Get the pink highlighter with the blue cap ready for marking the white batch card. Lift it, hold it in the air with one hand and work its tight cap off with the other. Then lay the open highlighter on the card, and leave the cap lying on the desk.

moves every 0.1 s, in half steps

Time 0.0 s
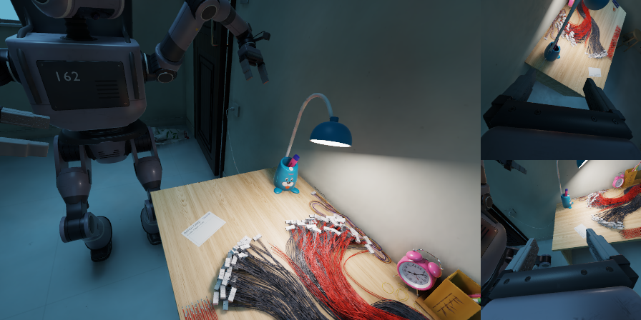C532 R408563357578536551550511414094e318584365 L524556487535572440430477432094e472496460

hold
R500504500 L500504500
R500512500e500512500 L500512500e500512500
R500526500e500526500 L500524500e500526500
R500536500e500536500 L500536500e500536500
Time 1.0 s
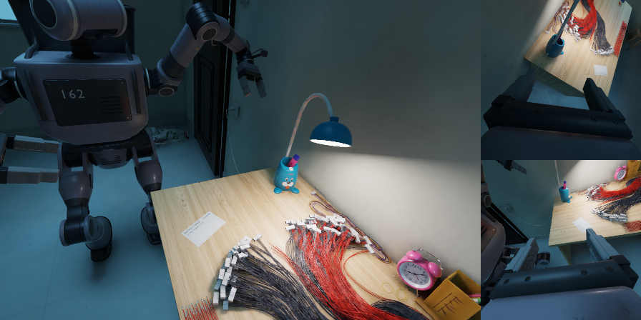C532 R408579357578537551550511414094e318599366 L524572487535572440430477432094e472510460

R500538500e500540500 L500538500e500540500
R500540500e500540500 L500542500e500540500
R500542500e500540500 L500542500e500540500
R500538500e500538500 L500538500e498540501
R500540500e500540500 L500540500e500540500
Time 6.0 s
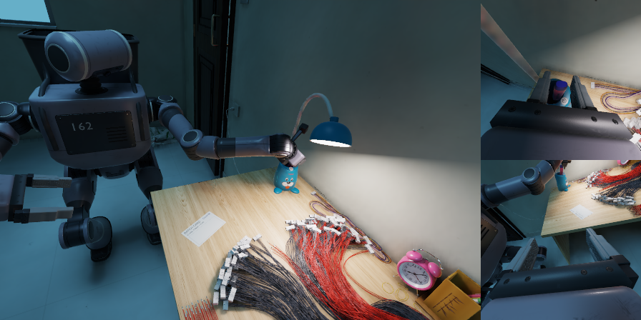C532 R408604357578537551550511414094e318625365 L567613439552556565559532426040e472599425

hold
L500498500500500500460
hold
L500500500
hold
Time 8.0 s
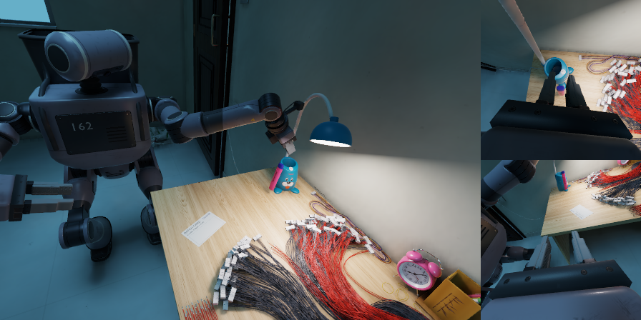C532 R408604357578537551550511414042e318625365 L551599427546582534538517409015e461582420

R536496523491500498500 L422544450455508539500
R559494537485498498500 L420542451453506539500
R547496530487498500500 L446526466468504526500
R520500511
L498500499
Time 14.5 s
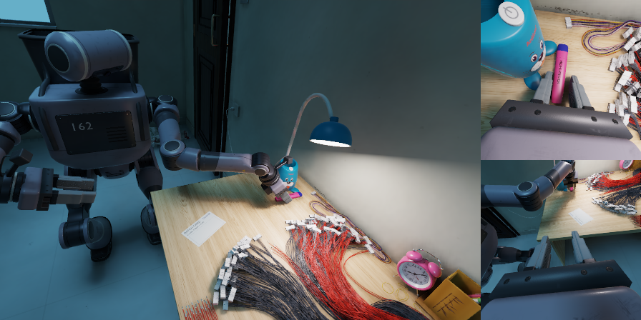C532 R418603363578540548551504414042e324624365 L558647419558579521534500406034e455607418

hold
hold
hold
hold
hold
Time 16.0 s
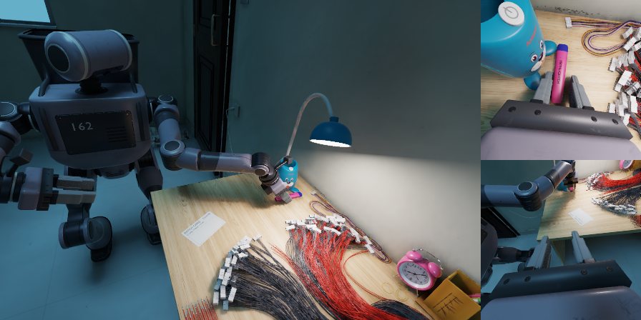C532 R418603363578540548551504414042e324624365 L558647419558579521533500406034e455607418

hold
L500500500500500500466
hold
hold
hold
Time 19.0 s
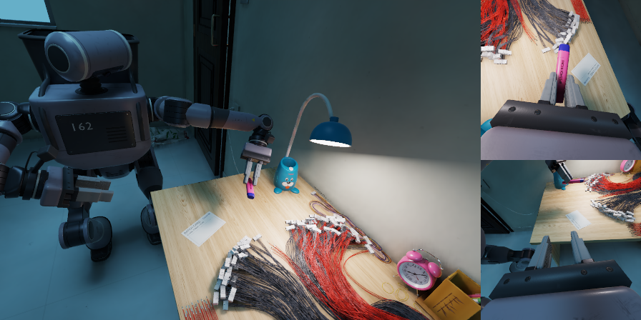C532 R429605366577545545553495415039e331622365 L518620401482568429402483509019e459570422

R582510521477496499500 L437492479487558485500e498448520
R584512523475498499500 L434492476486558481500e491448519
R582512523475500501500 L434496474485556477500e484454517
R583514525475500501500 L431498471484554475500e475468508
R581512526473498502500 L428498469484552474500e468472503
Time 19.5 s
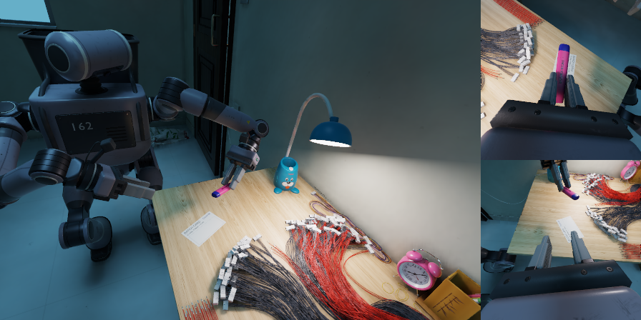C532 R452608372576555536555476420039e348615368 L499619394459565436419506559019e456558426

R571510522476500503500 L425500466481550470500e457480496
R558510518480500502500 L426502464478546469500e448492488
R539508511485502500500 L440504468482534474500
R526504509492502500500 L458504477487524483500
R512502505496500499500 L478502490491512492500
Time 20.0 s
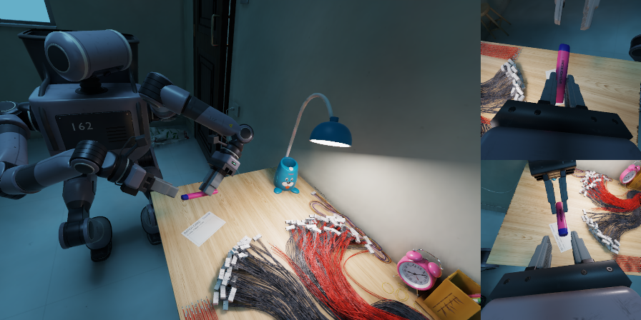C532 R464610376575560528555466424039e359608372 L483620386453565440447533578019e444555424

hold
R500500500 L500500500500500500500
hold
R502500501
R512508505
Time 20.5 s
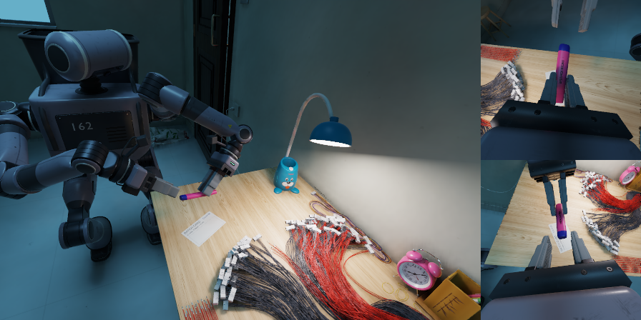C532 R465610376575560527555466424039e359608372 L483620386453565440447533578019e443555424

R526514509
R534520510
R535522512
R531522512
R524518510
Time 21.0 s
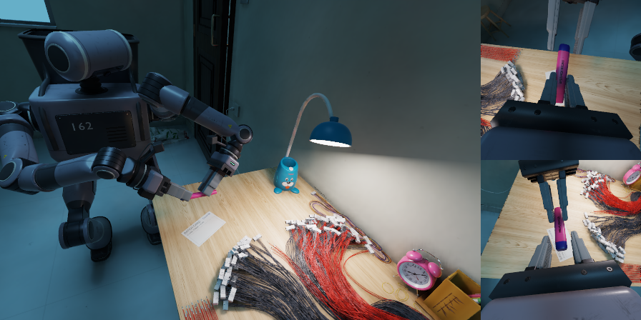C532 R473616380575560528556466424039e365608377 L483620386453565440447533578019e443555424

R514510506
R504504501
hold
hold
R500500500500500500461
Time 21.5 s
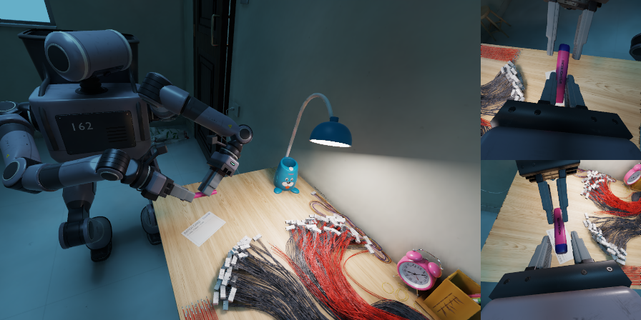C532 R474617380575560527555466424039e367608378 L483620386453565440447533578019e443555424

hold
hold
hold
hold
hold
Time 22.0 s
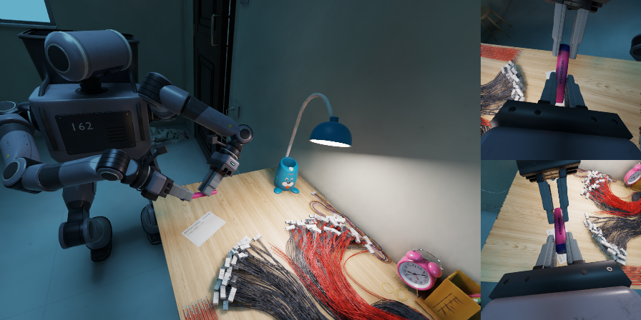C532 R474617380575560528555466424022e367608378 L483620386453565440447533578019e443555424

hold
L500500500
hold
hold
R493498496 L502500501
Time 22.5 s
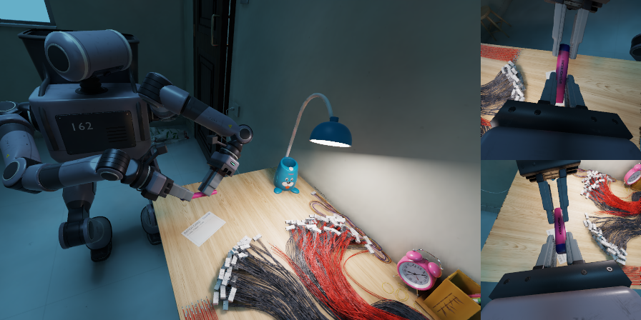C532 R474617380575560527555466424022e367608378 L483620386453565440447533578019e443555424

R484496490 L503500503
R479496485 L508502506
R476494482 L515504508
R477494486 L510502505
R482496489 L505500503
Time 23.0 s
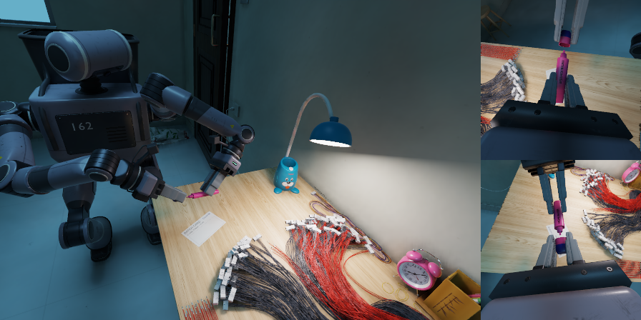C532 R469615377575560527555465424022e363609375 L485620387453565440447533578019e445556424

R482496489 L505500503
R484498490 L505502503
R490498495
hold
hold
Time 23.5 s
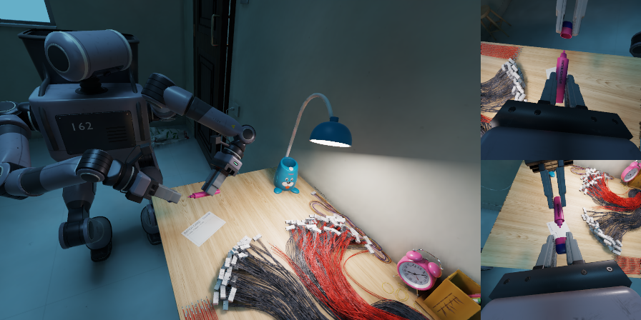C532 R466615375575560527555466424022e360610373 L486620388453565440447533578019e446556424

hold
R502512512510500505500 L503508495509496502500
R504524526518502511500 L503516489520492502500
R505536536525502513500 L503526482526490505500
R504546543527500513500 L504530480527490506500
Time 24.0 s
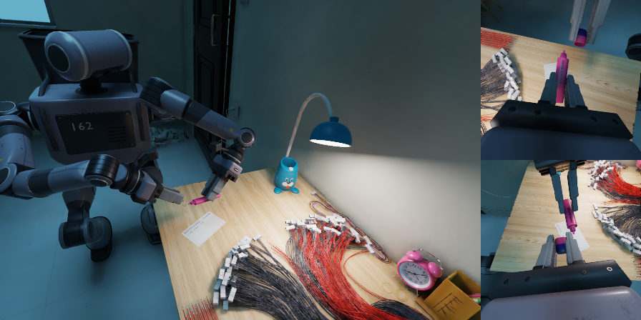C532 R467621381571561536557481420022e362611375 L486624385454572448442520579019e445558423

R504562543527500513500 L504540480529490506500
R504572543525502513500 L504548480528488504500
R503574532517502509500 L502560480524490503500
R503570524510500505500 L503564482518494503500
R502552514 L502552487509496503500
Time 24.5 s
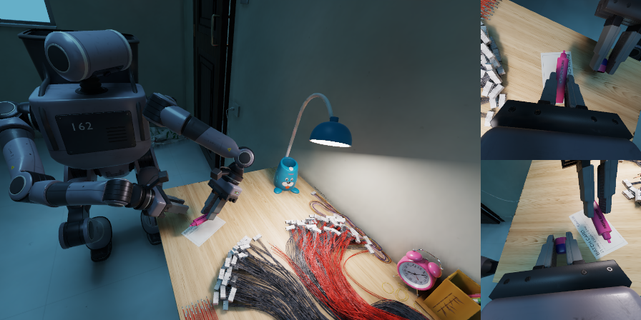C532 R468640390566560546557500418022e364621381 L487639380454580461436500576019e447568419

R500532506e502522512 L502534493
R499514502e500514508 L501516498
R501504502e501502502
hold
R499500498 L500500500502500499500
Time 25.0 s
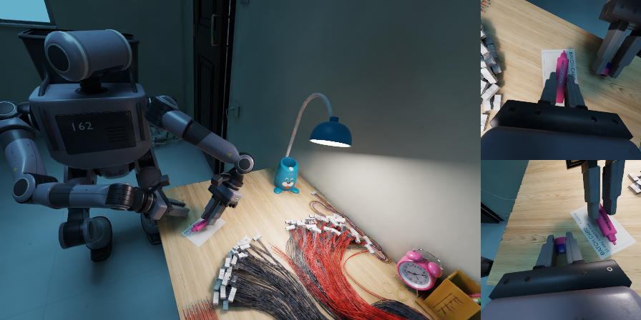C532 R468642391566560545557500418022e364623382 L487642379454580461435500576019e448571418

hold
hold
R500500500
R500504500 L500504500
R500510500 L500510500
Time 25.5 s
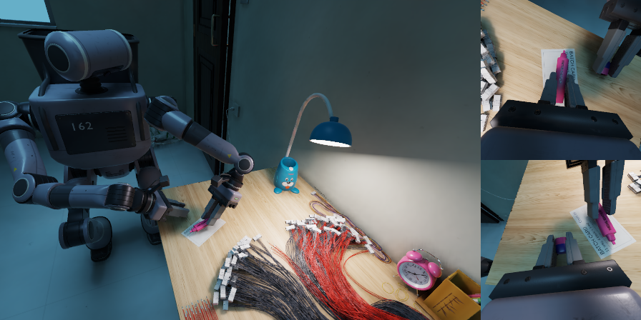C532 R468643390566560545557500418022e364623382 L487643379454580462435499576019e448571418

R500512500 L500512500
R500512500 L500512500
R500510500 L500510500
R500500500 L500500500
hold
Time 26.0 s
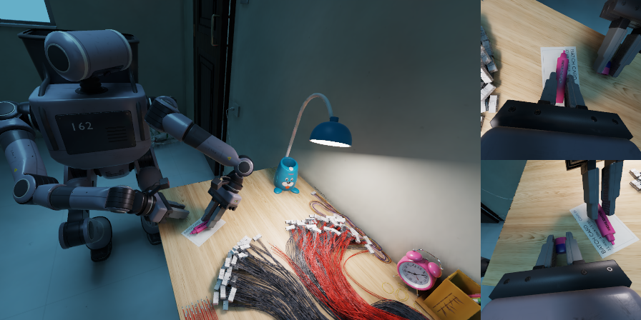C532 R468644390566560545557500418022e363624382 L487645379454580462435499576019e448572418

hold
hold
hold
hold
hold
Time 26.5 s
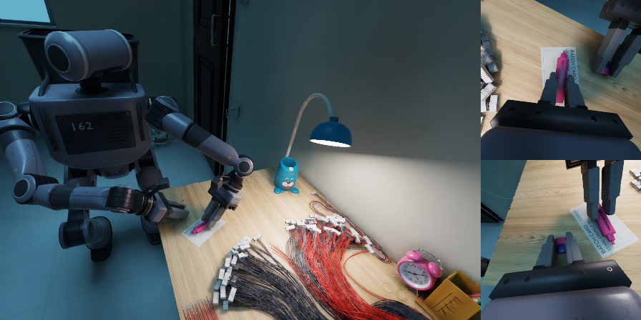C532 R468644390566560545557500418022e363624382 L487645379454580462435499576019e448572418

L500502500
L500508500
L500512500
L500512500
L500500500
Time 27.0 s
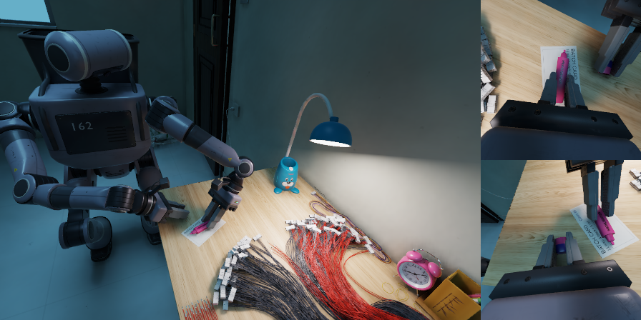C532 R468644390566560545557499418022e363624382 L487646379454580461435500576019e449573418

hold
hold
hold
hold
hold
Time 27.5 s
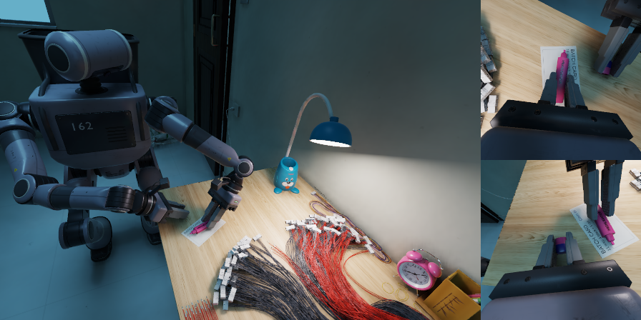C532 R468644390566560545557500418022e363624382 L487646379454580462435499576019e448573417

R500500500500500500520 L500498500500500500523
hold
hold
hold
hold
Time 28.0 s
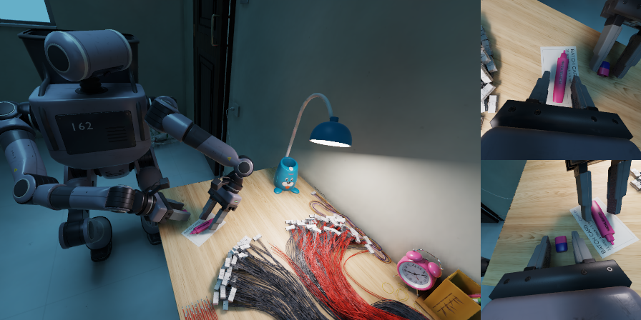C532 R468644390566560545557500418042e363624382 L487645379454580462435499576042e448573418

hold
hold
hold
R500496500 L500494500
R498484499 L502478501
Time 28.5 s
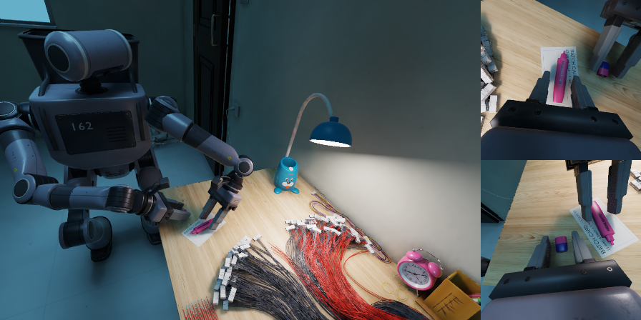C532 R468644390565560545557500418042e363624382 L487644379454580462435499576042e448572418

R494468495 L506458507
R491456492 L512438511
R489450493 L515430514
R489448493 L517432514498500501500
R489458493 L515444514
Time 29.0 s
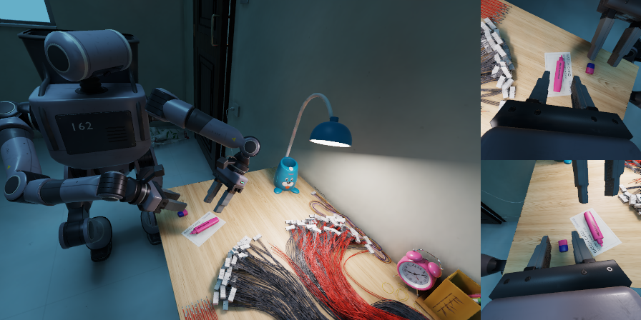C532 R466631388566560545557499418042e362619379 L491628382455580461435500576042e448565420

R492470494 L512462511
R495484497 L508478506
hold
R500498500
hold
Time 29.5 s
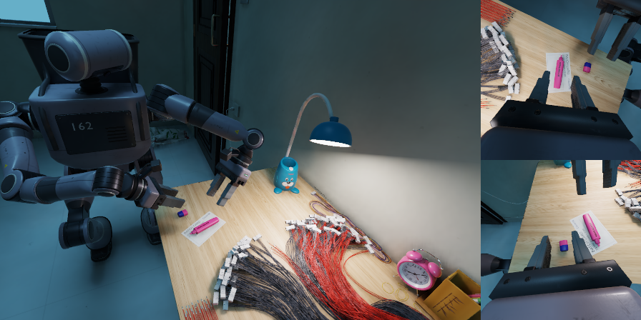C532 R465628388566560545557500418042e362618378 L492624383454580461435500576042e449562422

hold
hold
hold
hold
hold
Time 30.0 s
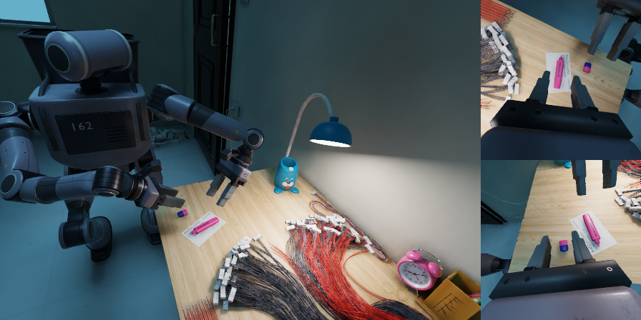C532 R465628388566560545557500418042e362618378 L492624383454580461435500576042e449562422

hold
hold
hold
hold
hold
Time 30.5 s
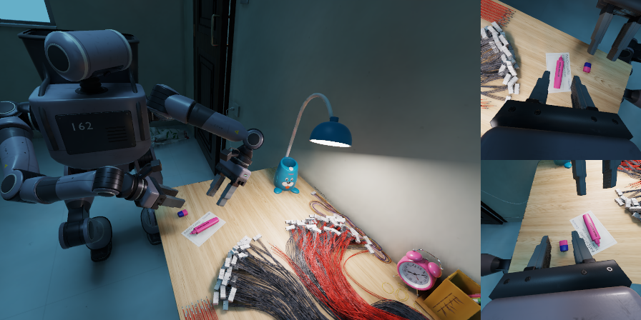C532 R465628388566560545557500418042e362618378 L492624383454580461435500576042e449562422

hold
hold
hold
hold
hold
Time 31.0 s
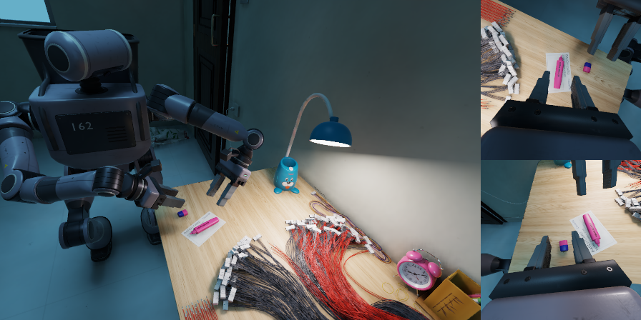C532 R465628388566560545557500418042e362618378 L492624383454580461435500576042e449562422

done
